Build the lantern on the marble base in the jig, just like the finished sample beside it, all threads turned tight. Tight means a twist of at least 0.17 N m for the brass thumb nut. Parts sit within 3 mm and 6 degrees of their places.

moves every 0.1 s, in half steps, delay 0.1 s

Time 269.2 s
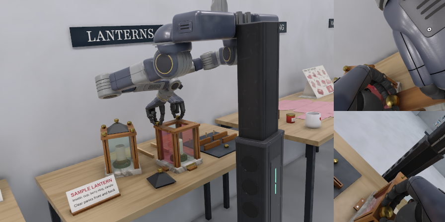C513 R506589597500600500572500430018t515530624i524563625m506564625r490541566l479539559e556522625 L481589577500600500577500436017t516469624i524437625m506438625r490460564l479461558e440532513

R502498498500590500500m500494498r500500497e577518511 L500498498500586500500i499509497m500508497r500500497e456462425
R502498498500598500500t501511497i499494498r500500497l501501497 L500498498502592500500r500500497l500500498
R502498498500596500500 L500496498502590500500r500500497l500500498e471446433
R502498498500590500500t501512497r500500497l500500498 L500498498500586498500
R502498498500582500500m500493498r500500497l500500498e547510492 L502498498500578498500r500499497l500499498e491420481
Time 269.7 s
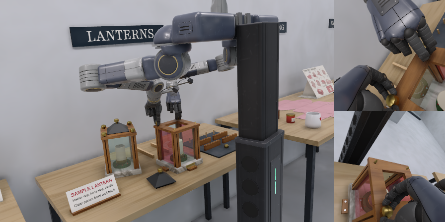C513 R506590597500600500495500400017t515531624i524562625m506563625r490541561l479540555e577527627 L480590577499600500508500400016t516469624i524438625m506438625r490460560l479460554e431521496

R502498498500568500500t501513497l500500498 L503496496500564498500
R502498498500558502500t501513496i499494498r499501497l500501498 L500496498500552500500l500499498e506440513
R503498496500552502500 L500496498500548500500r499499499l500499498
R503498496500552500500t501514496i499493498m499492497l500501499 L500498498502548500500e495528489
R503498496500558500500r500501499l500501499 L500498498502554500500e493592477
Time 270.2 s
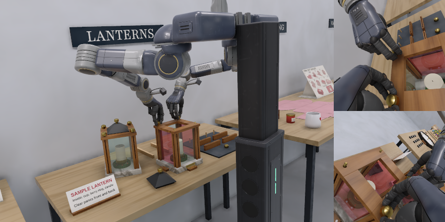C513 R507590597500600500439499421017t514531624i524563625m506564625r490541557l479541552e595528624 L480590577499600499454499411016t516469624i524438625m506438625r490459557l478459551e430505494

R501498496500562500500t502516495i499492498m500491496 L500496498500560498500r500499499e500616482
R500498498500564500500t502515496i499493498r500502499 L500496498500560498500
R502498498500564500500t502511497i499496499m500494498 L502496498500560500500
R502498498500562500500e508460501 L502496498500560502500
R503498496500562498500i498495498m499493497 L502496498500560500500
